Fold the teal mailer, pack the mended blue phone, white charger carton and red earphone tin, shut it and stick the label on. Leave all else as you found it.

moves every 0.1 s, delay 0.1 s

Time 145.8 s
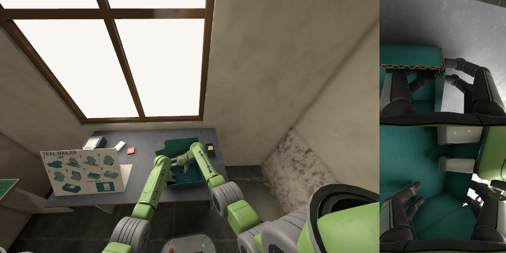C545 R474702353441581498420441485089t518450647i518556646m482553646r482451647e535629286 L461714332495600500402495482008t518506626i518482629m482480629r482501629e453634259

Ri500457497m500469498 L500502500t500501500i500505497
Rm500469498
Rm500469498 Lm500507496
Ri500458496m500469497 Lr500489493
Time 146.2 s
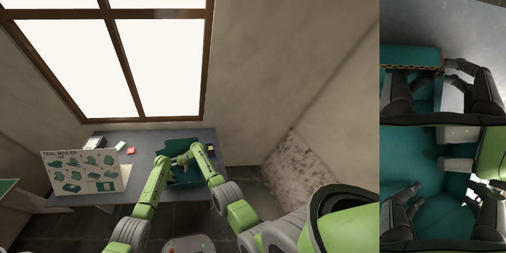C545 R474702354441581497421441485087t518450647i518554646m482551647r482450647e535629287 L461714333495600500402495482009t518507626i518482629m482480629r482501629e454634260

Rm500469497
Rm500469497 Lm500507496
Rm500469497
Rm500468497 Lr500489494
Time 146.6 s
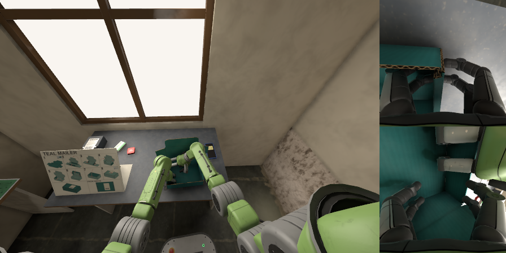C545 R474702354441581497421441485087t518450647i518553646m482551646r482451647e535629287 L461714333495600500402495482009t518507626i518482629m482480629r482501629e454634260

hold
Ri500458496
hold
hold
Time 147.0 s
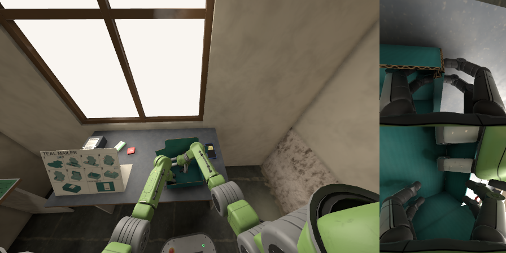C545 R474702354441581498421441485086t518450647i518553646m482550647r482451647e535629287 L461714333495600500402495482009t518507626i518482629m482480629r482501629e454634260

Rm500468496
Ri500458495
hold
Rm500468496
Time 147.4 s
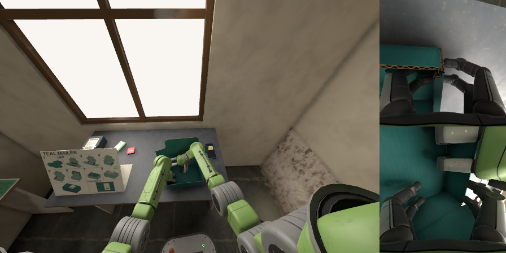C545 R474702354441581497421441485086t518450647i518552646m482550646r482450647e535629287 L461714333495600500402495482009t518507626i518482629m482480629r482501629e454634260

Rm500468496
Lm500507496
hold
hold
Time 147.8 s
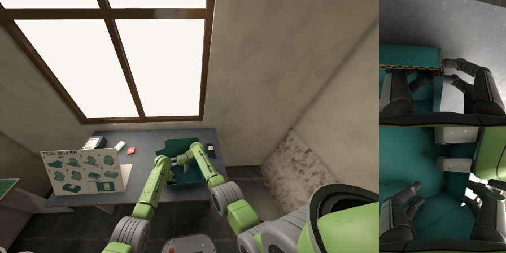C545 R474702354441581497420441485086t518450647i518552646m482549646r482451647e535629287 L461715333495600500402495482009t518507626i518482629m482480629r482501629e454634260

hold
hold
Ri500459496
hold
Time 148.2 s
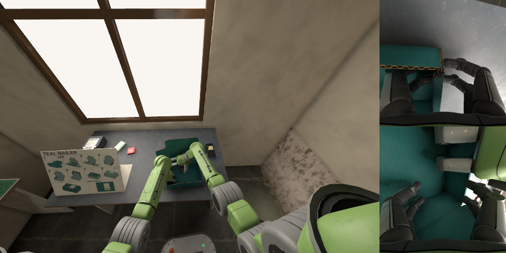C545 R474702354441581497420441485085t518450647i518552646m482549646r482451647e535629287 L461715333495600500402495482009t518507626i518481629m482480629r482501629e454634260

hold
hold
Rm500468497
Ri500460496
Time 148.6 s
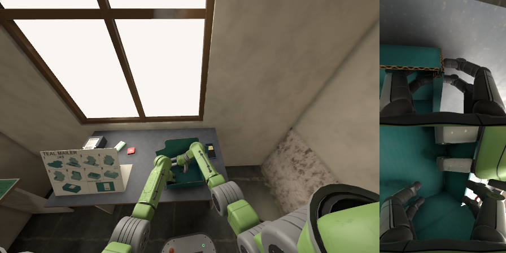C545 R474702354441581497420441485085t518450647i518552646m482549646r482451647e535629287 L461715333495600500402495482009t518507626i518482629m482480629r482501629e454634260

hold
hold
hold
hold
hold
hold
hold
Rm500469497
hold
hold
hold
Ri500460497
hold
hold
Ri500461497
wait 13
Rm500470498
hold
hold
hold
Rm500470497
